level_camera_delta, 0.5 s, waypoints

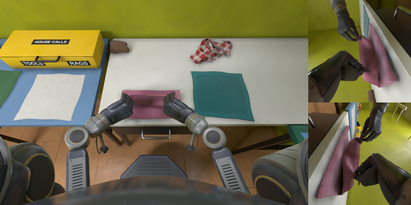R 70 533 291, -4 50 86, -96 -26 11, 0, tips 13 37 124, 22 50 126, 2 50 127, -13 47 122, -27 49 109. L -118 531 285, 2 50 86, -97 23 -10, 0, tips 14 -46 123, 23 -53 127, 4 -44 123, -13 -47 122, -28 -49 109. Base. Head 0 62. Camera 1400, 0 88 47, 100 0 0

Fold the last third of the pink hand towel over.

R500523480506500499501t508542477i496475487m504486492r500500500l500500500 L500525480505500500500t507463477i495528486m501506496r500500500l500499500 B500500500 E500500
